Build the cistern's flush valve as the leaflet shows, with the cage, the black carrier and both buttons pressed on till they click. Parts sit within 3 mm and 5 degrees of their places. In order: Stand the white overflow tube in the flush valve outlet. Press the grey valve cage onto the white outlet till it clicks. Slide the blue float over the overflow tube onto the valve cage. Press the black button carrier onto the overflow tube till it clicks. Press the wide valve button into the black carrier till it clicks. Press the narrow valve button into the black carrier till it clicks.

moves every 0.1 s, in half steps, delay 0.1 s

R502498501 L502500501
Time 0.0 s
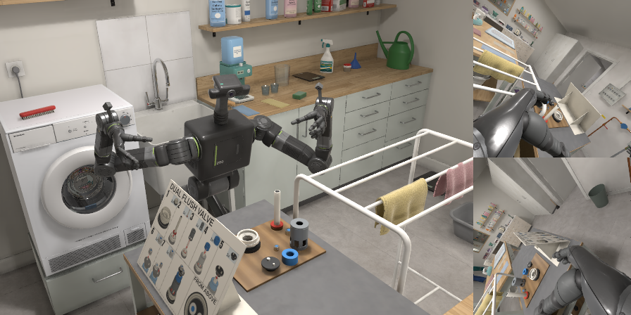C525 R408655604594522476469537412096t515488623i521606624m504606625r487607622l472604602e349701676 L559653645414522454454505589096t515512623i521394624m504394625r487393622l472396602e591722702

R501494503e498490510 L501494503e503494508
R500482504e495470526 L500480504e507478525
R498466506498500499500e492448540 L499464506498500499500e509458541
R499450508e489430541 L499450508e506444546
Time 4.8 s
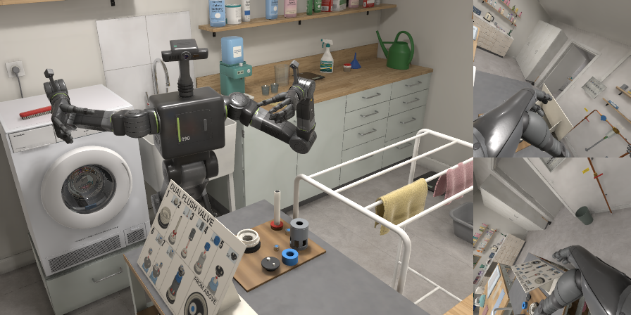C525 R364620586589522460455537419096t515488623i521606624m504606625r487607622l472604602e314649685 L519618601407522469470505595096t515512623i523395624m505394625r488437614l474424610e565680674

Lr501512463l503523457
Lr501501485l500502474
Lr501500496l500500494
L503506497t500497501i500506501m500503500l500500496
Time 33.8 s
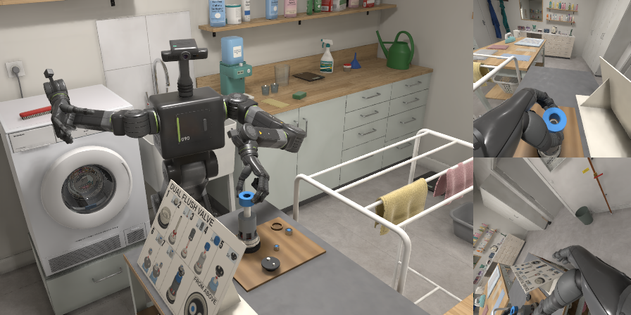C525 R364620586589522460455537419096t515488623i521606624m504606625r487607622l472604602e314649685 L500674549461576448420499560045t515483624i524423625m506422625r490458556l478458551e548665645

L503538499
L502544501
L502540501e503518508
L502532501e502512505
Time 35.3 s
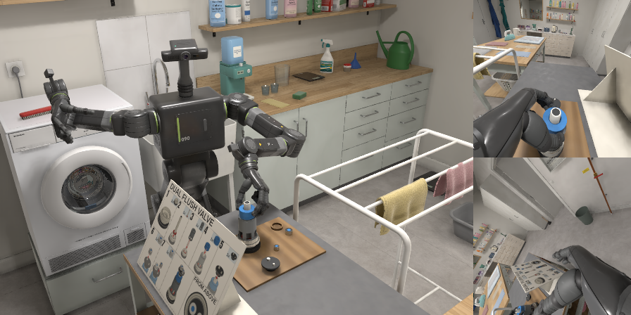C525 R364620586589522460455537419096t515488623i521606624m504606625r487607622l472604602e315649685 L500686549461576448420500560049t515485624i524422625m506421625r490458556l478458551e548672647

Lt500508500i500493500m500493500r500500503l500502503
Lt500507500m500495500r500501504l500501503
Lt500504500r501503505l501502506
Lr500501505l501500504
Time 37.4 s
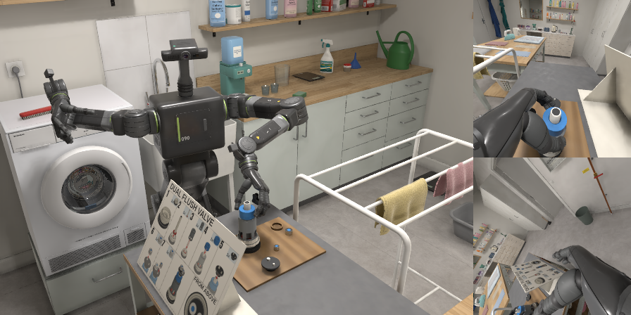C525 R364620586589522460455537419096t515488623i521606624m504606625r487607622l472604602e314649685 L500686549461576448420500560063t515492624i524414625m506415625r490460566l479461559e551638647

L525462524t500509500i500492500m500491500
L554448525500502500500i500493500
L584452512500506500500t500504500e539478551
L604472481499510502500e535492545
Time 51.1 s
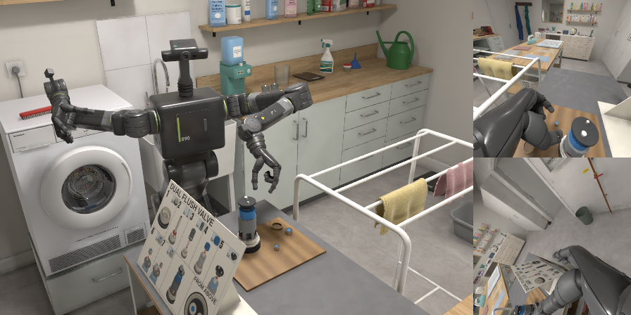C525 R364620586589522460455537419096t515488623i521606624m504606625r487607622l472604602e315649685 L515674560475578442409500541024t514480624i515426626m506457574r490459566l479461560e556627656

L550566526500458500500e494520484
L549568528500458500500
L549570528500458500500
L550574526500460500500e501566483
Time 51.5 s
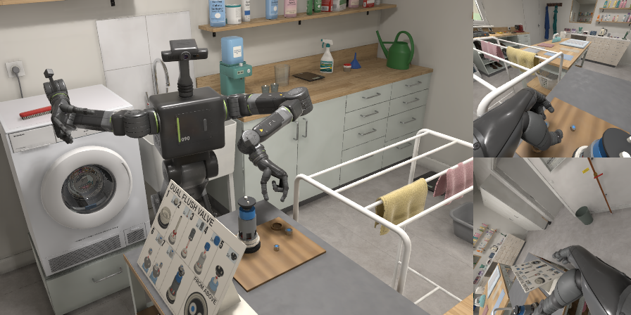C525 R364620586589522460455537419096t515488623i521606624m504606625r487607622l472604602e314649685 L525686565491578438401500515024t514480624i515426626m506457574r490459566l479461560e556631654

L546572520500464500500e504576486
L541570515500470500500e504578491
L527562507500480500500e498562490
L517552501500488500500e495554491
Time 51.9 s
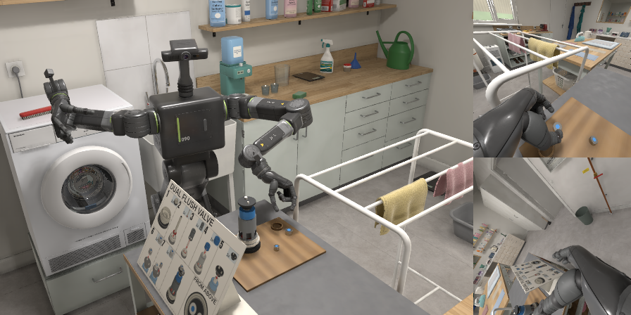C525 R364620586589522460455537419096t515488623i521606624m504606625r487607622l472604602e315649685 L533700569506578437400500491024t514480624i515426626m506457574r490459566l479461560e556644651

L508532497e496536494
hold
hold
L502498501
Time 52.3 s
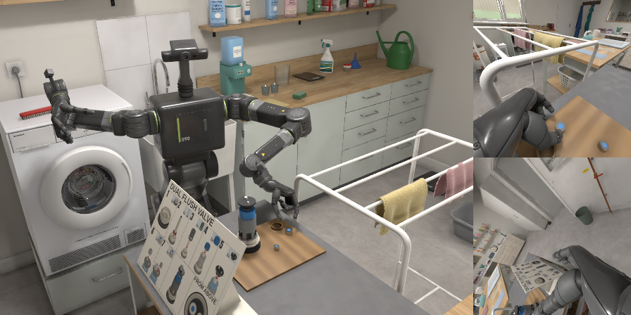C525 R364620586589522460455537419096t515488623i521606624m504606625r487607622l472604602e315649685 L535707569509578438401500486024t514480624i515426626m506457574r490459566l479461560e556651651

hold
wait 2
L502522490e495524496
L503542482e489546491
L502556479e486564492
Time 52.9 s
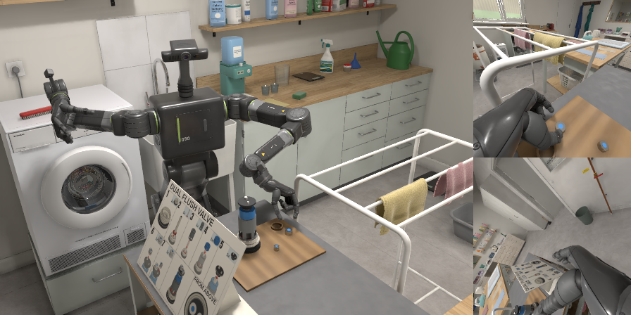C525 R364620586589522460455537419096t515488623i521606624m504606625r487607622l472604602e314649685 L535709568509578438401500486024t514480624i515426626m506457574r490459566l479461560e555655650

L504548480500498500500e487558494
L504534486e490548498
L503520493e494532499
L503508497e497516501
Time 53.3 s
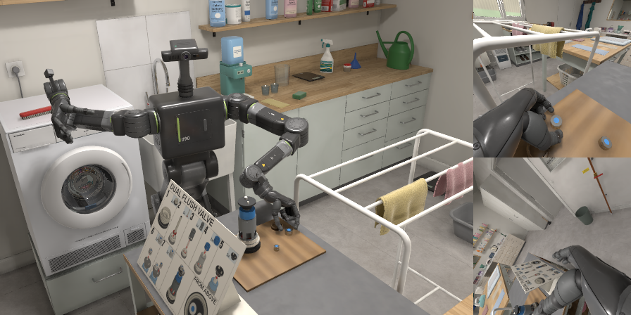C525 R364620586589522460455537419096t515488623i521606624m504606625r487607622l472604602e314649685 L536717565509578438401500485024t514480624i515426626m506457574r490459566l479461560e554664649

hold
hold
Lt501496500i500504500
Lt500491500i500510500
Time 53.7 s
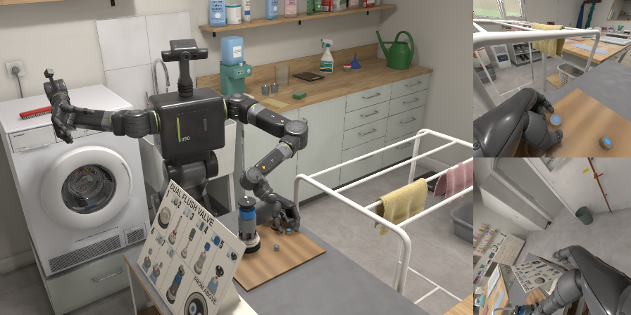C525 R364620586589522460455537419096t515488623i521606624m504606625r487607622l472604602e314649685 L536718564510578438401500485023t515479624i515427626m506457574r490459566l479461560e553665650

Lt500488500i500513500
Lt500489500i501513500
Lt500499500i500503499
Lt501494498i501509497m500500499r500500499l500500499
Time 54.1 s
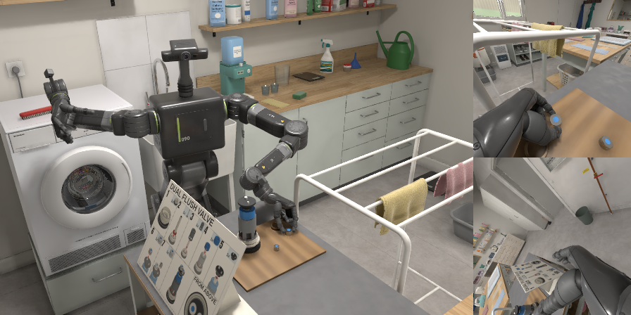C525 R364620586589522460455537419096t515488623i521606624m504606625r487607622l472604602e314649685 L536717565510578438401500485012t515472625i515435627m506457574r490459566l479461560e553665650

Lt501488496i502514495m500500497r500500497l500500497
Lt502483495i503516495l501500497
Lm500500497r500500497
Lt502482495i503517495m500500497r500500497l501499498
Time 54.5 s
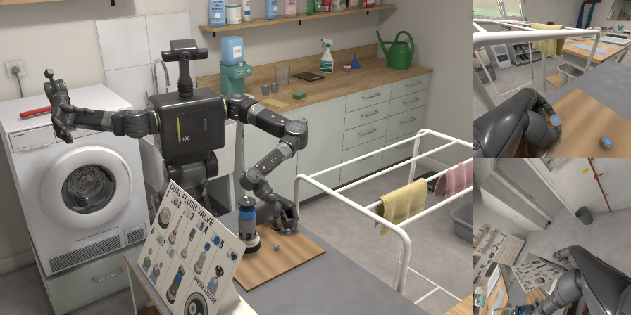C525 R364620586589522460455537419096t515488623i521606624m504606625r487607622l472604602e314649685 L536718564510578438401500485011t515472624i516436626m506456572r490460563l479461557e553665650

Lm500500497l501500498
Lm500500497r500500497l500500498
Lt502483495i502517494m500500497r500500497l500500498
hold
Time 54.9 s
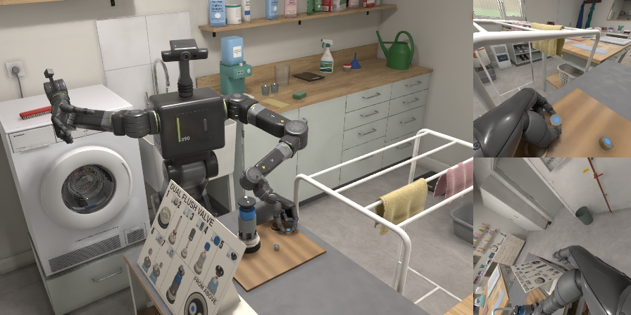C525 R364620586589522460455537419096t515488623i521606624m504606625r487607622l472604602e314649685 L536718564510578438401500485011t515472624i516436626m506456568r490460560l479460555e553665650

L500484500m500500497r500499497l500499498
L498458499500502500500
L489428495500508500500m500500497l500499498
L478408491500516500500m500499498r499499499e510452502
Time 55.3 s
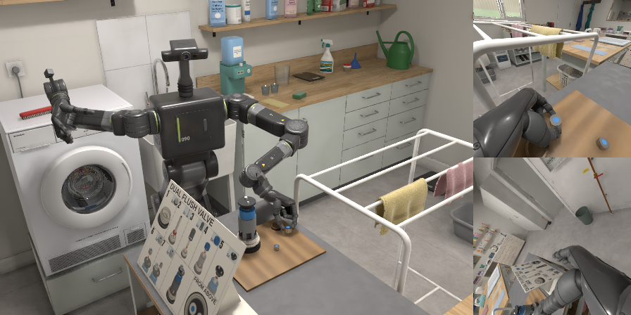C525 R364620586589522460455537419096t515488623i521606624m504606625r487607622l472604602e314649685 L535713564509578438401500486011t515472624i516437626m506456565r491459557l479459552e554663650

L467400486500524500500e508444501
L461396483500530500500e509442504
L455396483502534501500r500499499l500499499e507446505
L453396482500538500500e508448508
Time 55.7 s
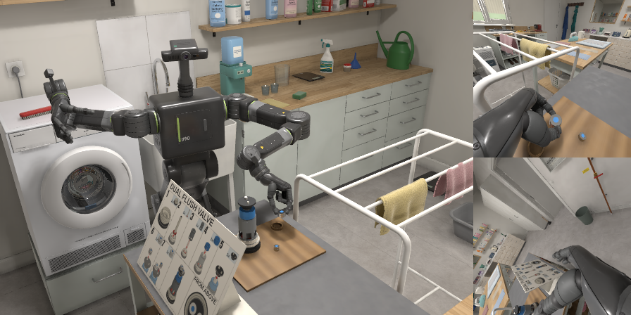C525 R364620586589522460455537419096t515488623i521606624m504606625r487607622l472604602e314649685 L528695562499578437400500501012t515472624i516436626m507455563r490458556l478459551e555654650

L452398480500538500500e504450506
L450402479500538500500e499454502
L447408477499536502500e493456497
L441420475499534502500e485462489
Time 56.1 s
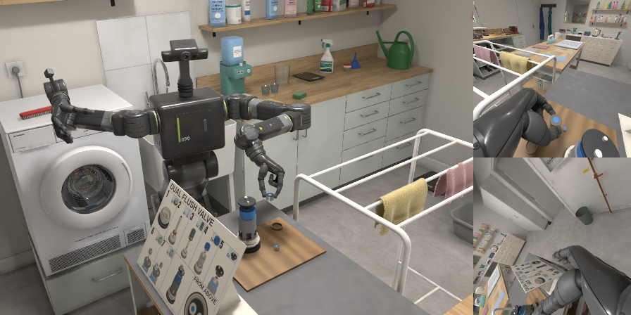C525 R364620586589522460455537419096t515488623i521606624m504606625r487607622l472604602e314649685 L517674558483578440404500528012t515472624i516436626m507455563r490457556l478458550e556643650

L437444475500528500500e479472482
L435476474500522500500e472490473
L440502477500516500500e470500470
L450516479499510502500
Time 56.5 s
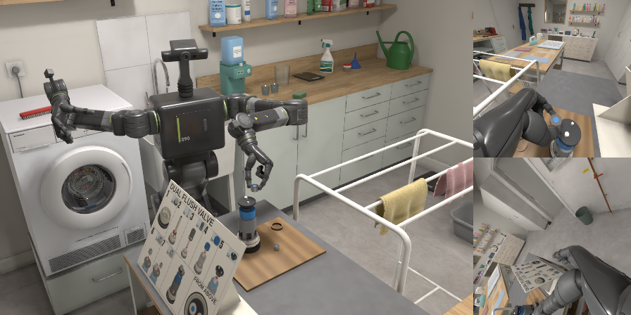C525 R364620586589522460455537419096t515488623i521606624m504606625r487607622l472604602e315649685 L504667554473578443410500543012t515472624i516436626m507455563r490457556l478458550e551639646

L466518488500506500500
L485510494
hold
hold
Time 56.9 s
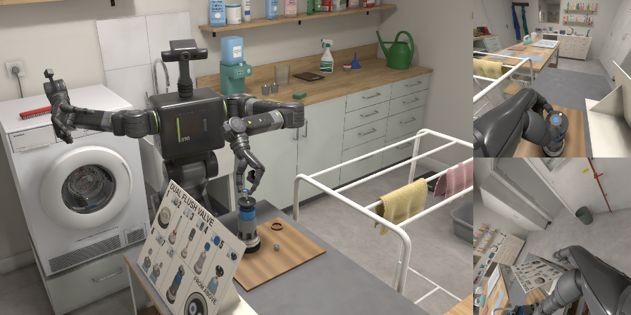C525 R364620586589522460455537419096t515488623i521606624m504606625r487607622l472604602e314649685 L499669552472578444411500545012t515472624i516436626m507455563r490457556l478458550e548640644

hold
hold
L504506500497500501500
L506510501
L506514502
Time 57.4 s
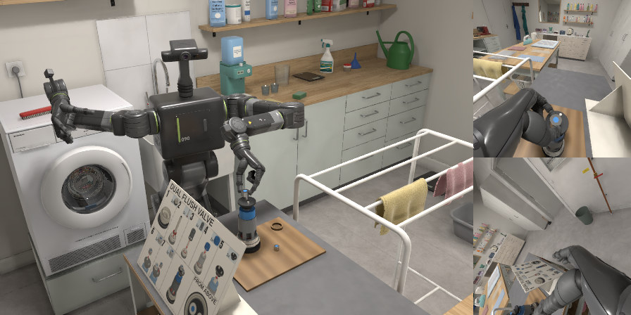C525 R364620586589522460455537419096t515488623i521606624m504606625r487607622l472604602e315649685 L499670552472577443411500545012t515472624i516436626m507455563r490457556l478458550e548641644

L504512500
L503510499
L503508499
hold
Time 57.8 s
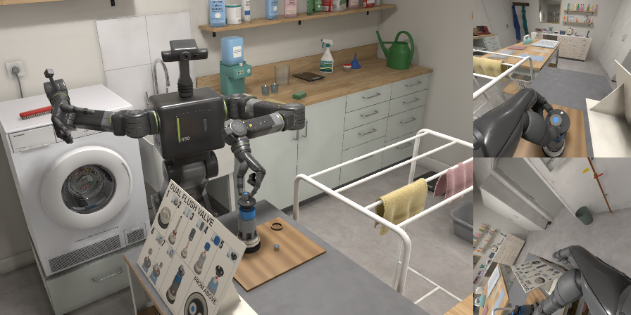C525 R364620586589522460455537419096t515488623i521606624m504606625r487607622l472604602e314649685 L500672552472577443411501545012t515472624i516436626m507455563r490457556l478458550e549642644

hold
hold
Lt502487497i501513497
Lt501496499i501504499
Lt500501500i500499500
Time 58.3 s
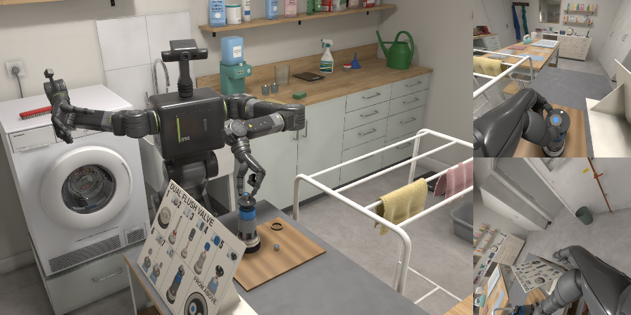C525 R364620586589522460455537419096t515488623i521606624m504606625r487607622l472604602e314649685 L500673552472577443411501545012t515472624i515436626m507455563r490457556l478458550e549643644

hold
Lt500502500i500499500
Lt500502500i500498500
Lt500506500i500493500m500500502r500501502l500501501
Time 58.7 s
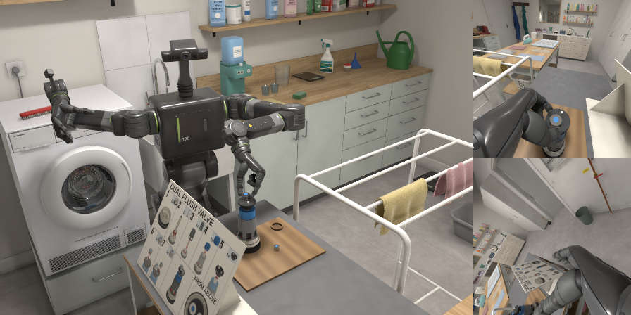C525 R364620586589522460455537419096t515488623i521606624m504606625r487607622l472604602e314649685 L500673552472577443411501545015t515474625i515434626m507455563r490457556l478458550e549643644

Lt500505500i500494499m500500504r500503503l501503503
Lt500502500i500497499m500500506r500502506l500501504
Lt500499500m500500506r500501504l501501506
Lm500500506r500500503
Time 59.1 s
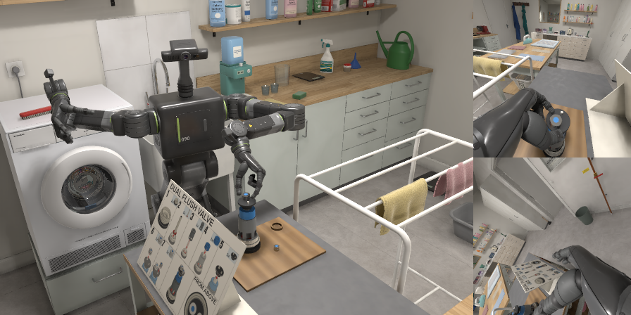C525 R364620586589522460455537419096t515488623i521606624m504606625r487607622l472604602e314649685 L500673552472577443411501545022t515479625i515428625m507455567r490460559l478460553e549643644

L502488501m500501505r500500502l501501504
L499478502m500500502r500500502
L489474506m500500501r500500502
L476480509m500500501r500500502l500500501
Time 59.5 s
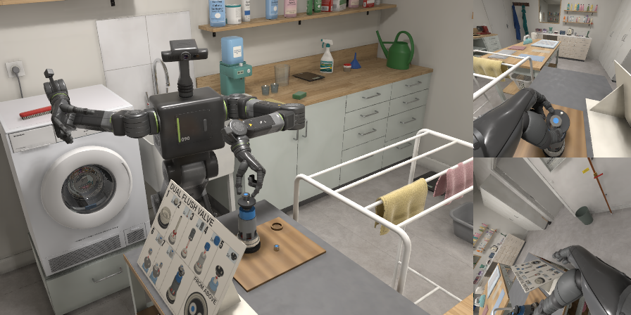C525 R364620586589522460455537419096t515488623i521606624m504606625r487607622l472604602e314649685 L500671552472577443411500545021t515478625i515429625m507456573r490460563l479461558e549642644

L471490512r500500502
L474496511e487492490
L486504507e493496495
L497508503e498496499
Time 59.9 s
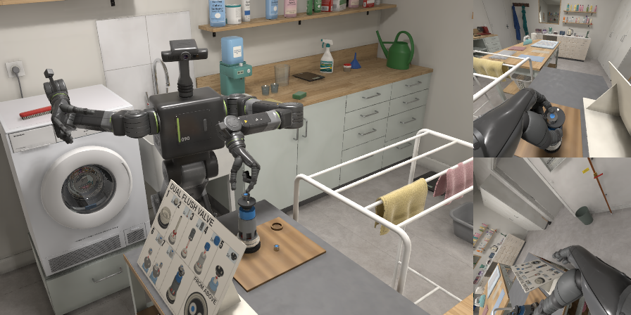C525 R364620586589522460455537419096t515488623i521606624m504606625r487607622l472604602e314649685 L494669555472577443411501545021t515478625i515429625m507456574r490460565l479461559e547640642

L502512501
L503514499
L503514499
L503518499
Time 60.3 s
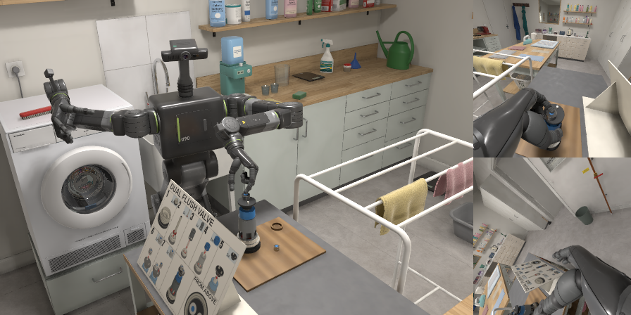C525 R364620586589522460455537419096t515488623i521606624m504606625r487607622l472604602e314649685 L494670555472577443411501545020t515478625i516429625m507456574r490460565l479461559e547640642

hold
Li498499501
hold
hold
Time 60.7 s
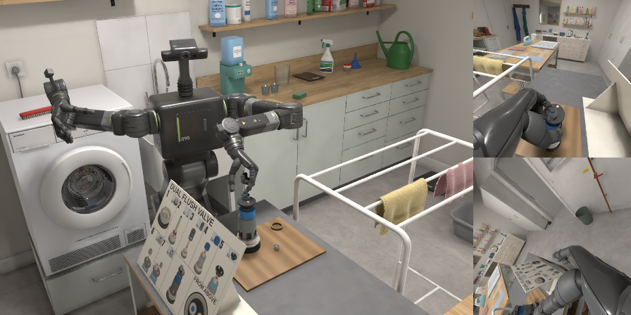C525 R364620586589522460455537419096t515488623i521606624m504606625r487607622l472604602e314649685 L494670555472576442411502545020t515478625i516430625m507456574r490460565l479461559e547641642

hold
L503504499i498498500
L503492499i498497500
L503484499i498497500
L503480499i498498500
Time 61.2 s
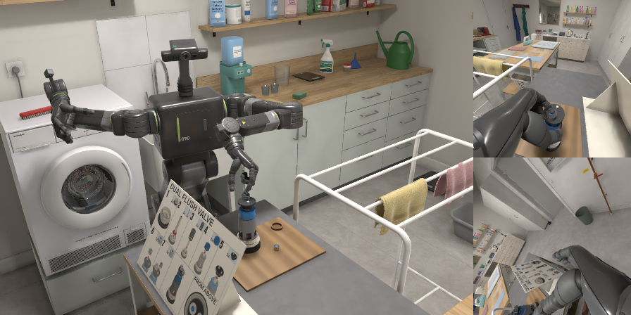C525 R364620586589522460455537419096t515488623i521606624m504606625r487607622l472604602e314649685 L494670555472577443411501545021t515478625i514428625m507456574r490460566l479461559e547640642

L502484501i500501500
Li501501500
hold
hold
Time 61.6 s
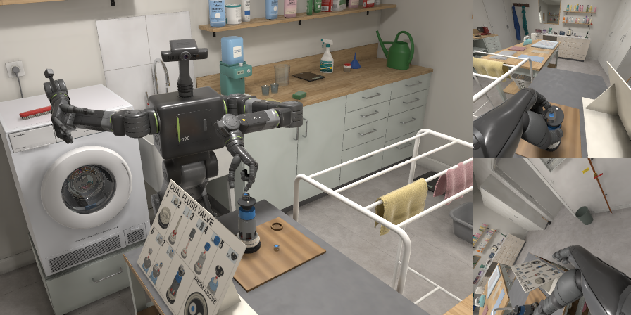C525 R364620586589522460455537419096t515488623i521606624m504606625r487607622l472604602e314649685 L494667555472577443411501545021t515478625i514428626m507456574r490460565l479461559e547639642

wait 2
L513478516
L529460530
L562464529e546484546
L590494513t500499500i500501500e550504550
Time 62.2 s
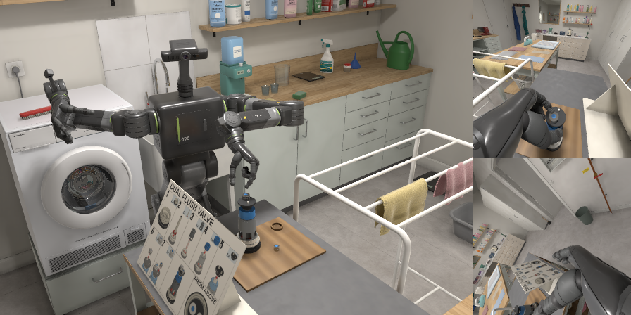C525 R364620586589522460455537419096t515488623i521606624m504606625r487607622l472604602e314649685 L497663558472577443411501545021t515478625i515428626m507456574r490460566l479461559e551637647

L607526494499500502500t500495499i500505499m500500499e550522550
L608546481t500499500i500502500m499500500e544532545
L597564472
L584576471497500501500m500500501
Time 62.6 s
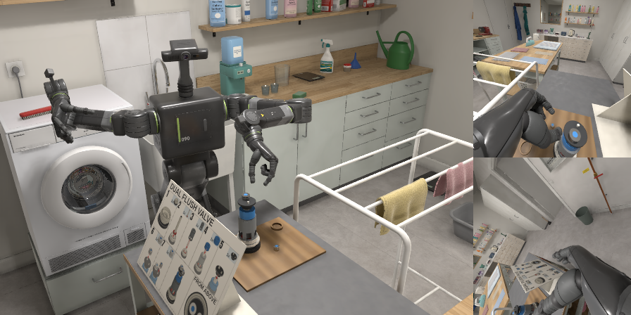C525 R364620586589522460455537419096t515488623i521606624m504606625r487607622l472604602e314649685 L513666557471577443411500545016t515475624i515431625m506456574r490460566l479461559e558640653

L563592470
L547600472
L527604472e496550494
L512600477e491546490
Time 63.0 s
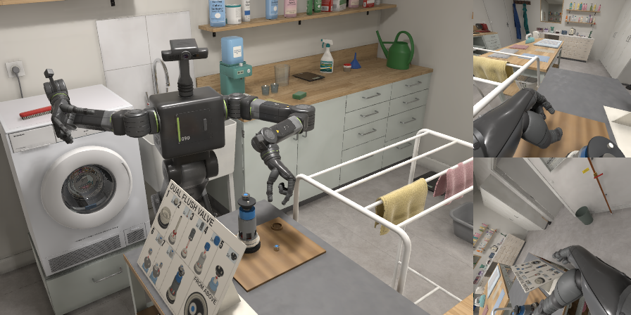C525 R364620586589522460455537419096t515488623i521606624m504606625r487607622l472604602e314649685 L526682552471576442411500545018t515476625i515430626m506456574r490460566l479461559e561650657

L500592480497500501500e487542486
L494580482
L495566487
L498554490
